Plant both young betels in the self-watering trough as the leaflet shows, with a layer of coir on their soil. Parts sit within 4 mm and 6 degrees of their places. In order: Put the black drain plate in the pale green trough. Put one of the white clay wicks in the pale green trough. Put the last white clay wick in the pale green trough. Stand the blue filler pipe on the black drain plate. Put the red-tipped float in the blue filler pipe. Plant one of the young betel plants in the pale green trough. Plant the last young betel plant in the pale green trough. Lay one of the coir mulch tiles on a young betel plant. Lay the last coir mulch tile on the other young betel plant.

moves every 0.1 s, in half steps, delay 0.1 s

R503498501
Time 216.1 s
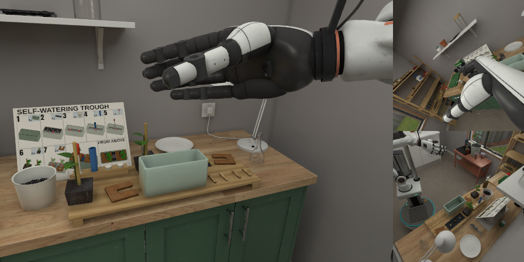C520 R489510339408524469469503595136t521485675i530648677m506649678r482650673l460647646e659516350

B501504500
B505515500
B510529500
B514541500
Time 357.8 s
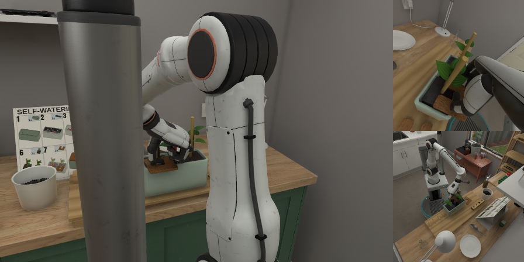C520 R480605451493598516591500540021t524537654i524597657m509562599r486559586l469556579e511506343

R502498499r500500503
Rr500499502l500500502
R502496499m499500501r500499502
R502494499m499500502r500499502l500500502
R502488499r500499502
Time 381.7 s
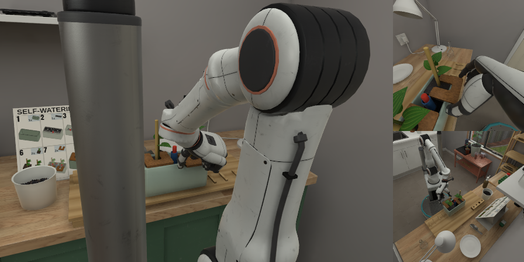C520 R506603453479583552593500538068t522505677i521627678m509562605r486557594l469555584e525505319

Rt500504500i500494500
Rt500504500i500494500
Rt500501500i500498500l501500500
Rt500506500i501494500m500500498r500501498l501500499
Rt500511500i501489500m500499495r500500496l501501496
Rt500513500i501487500r500500496
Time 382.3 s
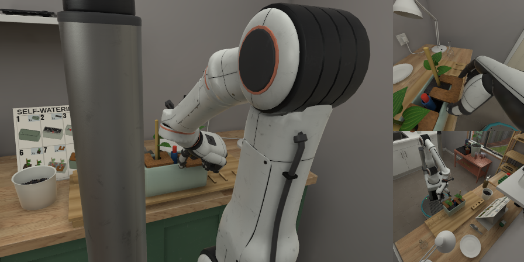C520 R506603453479583552593500538062t522508677i521620678m509562605r486557593l470555584e525505319

Rt501514500i501486500m500500495r500500496l501501496
Rm500500495r500500496l501501497
R500498500r500501496l501501497
R498488505m500500496r500501496l500501497
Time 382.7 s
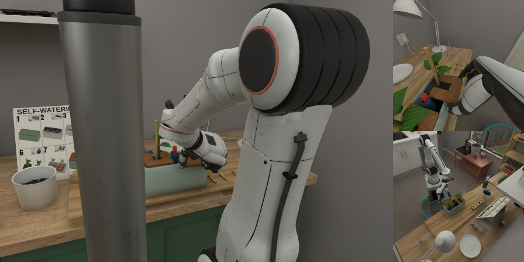C520 R506603453479583552593500538060t522509677i522619678m509562598r486557588l470557579e525505319

R496478512m500500496r500501496l500501497
R490482525
R485494535503498501500m500501496r499501496l500501497
R485500535
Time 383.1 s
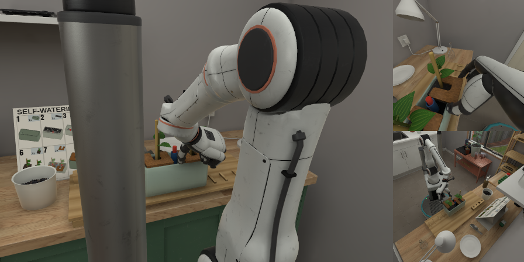C520 R505600455479582552593500538060t522509677i522619678m509561594r486558583l470558575e524505320

R490500525
R494498513m500502498r500502499l500501499
hold
R501498497
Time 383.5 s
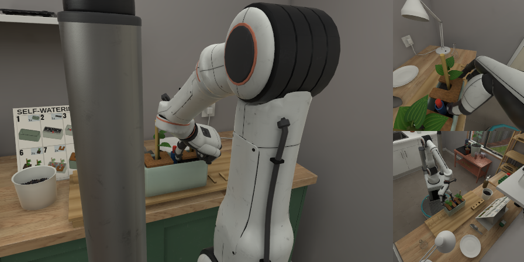C520 R502600462478582553592500539060t522509677i522619678m509563590r486559580l469559573e522504326

hold
hold
R502504499503500501500
R504508500505502502500
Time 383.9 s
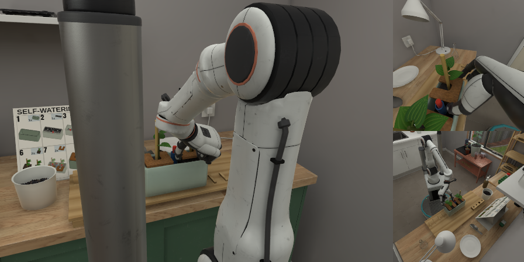C520 R502600462478582553592500539061t522509677i522619678m509564589r486560580l469560573e522505326

R504510500
R502510499502500499500
hold
R502498499
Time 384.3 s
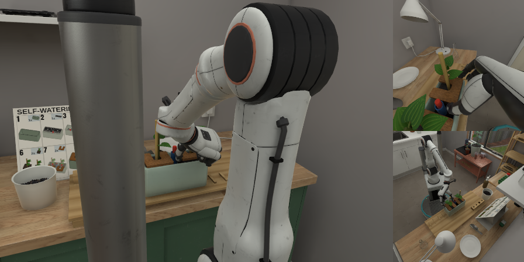C520 R502602462478580555593500538061t522509677i522619678m509564589r486560580l469560573e522504327

hold
R502498499
hold
hold
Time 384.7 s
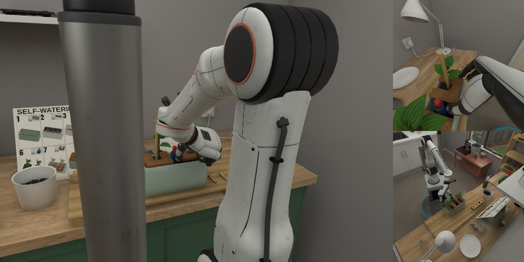C520 R502602462478580555592499538061t522509677i522619678m509564589r486560580l469560573e522504326

hold
Rt501508500i500493500
Rt500501500i500499500
Rt500499500i500501500
Rt500498500i500501500
Rt500498500i500502500
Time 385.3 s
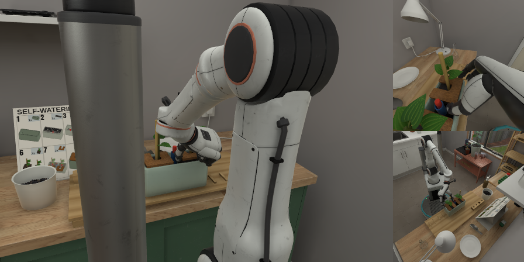C520 R502602462478580555592499538063t522508677i522620678m509564589r486560580l469560573e522504326

Rt500498500i500503500
Rt500495500i500509500m500498505r500498503l500499502
Rt500497500i500507500m500499508r500498509l501497507
Rt500499500m500499508r500498508l500498504
